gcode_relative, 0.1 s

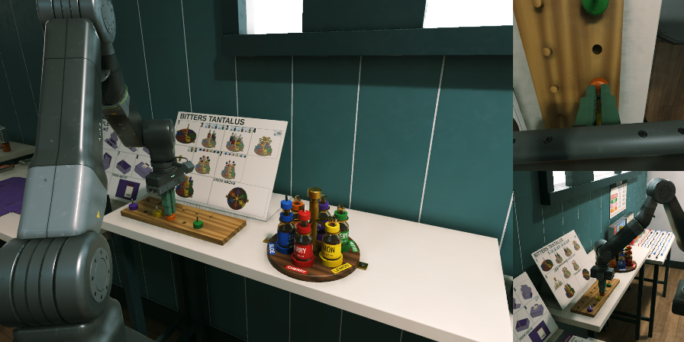R 509 230 46, 0 0 -100, -100 -7 0, 5. Base. Camera -147 -441 494, 81 47 -35, 49 -87 -2

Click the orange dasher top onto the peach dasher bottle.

G91 G1 X1.8 Y-10.1 Z13.1 A0.0 B0.0 C0.0 S0.0
